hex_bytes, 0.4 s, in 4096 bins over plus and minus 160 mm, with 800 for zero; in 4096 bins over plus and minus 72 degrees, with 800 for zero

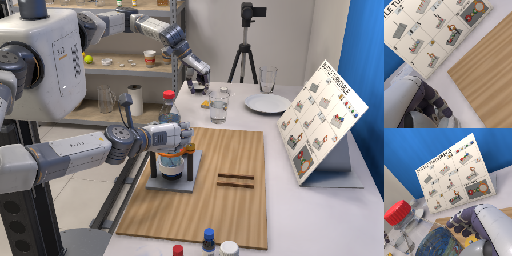R -63 486 940, 3 32 95, 100 0 -4, 86, tips 15 -4 125, 21 97 125, 4 98 125, -12 98 122, -28 98 106. L 24 537 1322, 0 100 0, -96 0 28, 14, tips 15 -26 124, 15 -68 126, 6 -43 74, -9 -40 66, -21 -39 59. Camera 689, 0 46 89, 100 0 0

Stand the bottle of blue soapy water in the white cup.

8717FF5248008008001A7800800800800800800800800800800800800800800800800800800800800800D97800800800800800800800800800800800800800800800
